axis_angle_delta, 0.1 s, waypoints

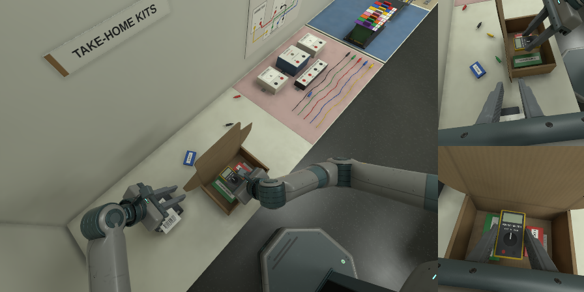R 626 12 84, 58 0 -82, 0 -100 0, 55. L 702 207 203, 0 -56 -83, -100 0 0, 32. Base. Camera 483 179 867, 33 -27 -90, -71 -70 -5

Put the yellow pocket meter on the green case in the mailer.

right position: 0.5 4.4 -4.3; rotation: 0.36 -0.49 0.79 0.6; gripper: 5.1
left position: 0.0 0.0 0.0
base: 0.0 0.0 0.0
